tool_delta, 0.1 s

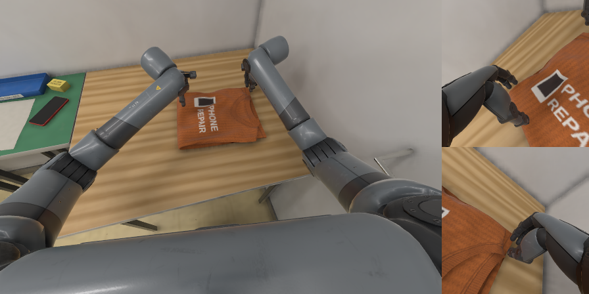R 126 506 599, 0 100 -8, -18 8 98, 15, tips 17 31 123, 25 62 124, 6 63 124, -14 63 121. L -149 487 528, 6 100 -3, 6 -4 -100, 76, tips 17 -1 124, 28 -93 125, 6 -93 125, -17 -93 121. Base. Camera 563, 0 86 50, 100 0 0

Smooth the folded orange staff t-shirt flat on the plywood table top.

R499515504500500499501t500501500i500500500m500500500r500500499 L487503506500500497501t500499501i500500500m500500500r500500500 B500500500
